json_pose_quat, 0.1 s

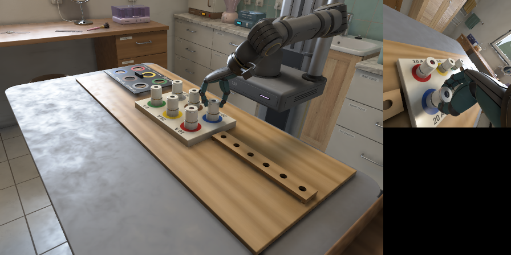R 489 166 82, 0 0 -100, 46 -89 0, 26, tips 7 20 103, 21 58 105, 6 59 105. Base. Camera 967 650 408, -55 -66 -52, -79 62 4
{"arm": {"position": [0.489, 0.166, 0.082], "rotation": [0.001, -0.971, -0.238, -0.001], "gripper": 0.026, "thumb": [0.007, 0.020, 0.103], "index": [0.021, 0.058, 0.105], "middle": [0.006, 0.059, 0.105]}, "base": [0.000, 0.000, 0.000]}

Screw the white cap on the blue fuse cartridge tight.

{"arm": {"position": [0.490, 0.166, 0.081], "rotation": [0.001, -0.994, -0.105, -0.001], "gripper": 0.011, "thumb": [0.018, 0.038, 0.099], "index": [0.019, 0.050, 0.103], "middle": [0.005, 0.051, 0.102]}}
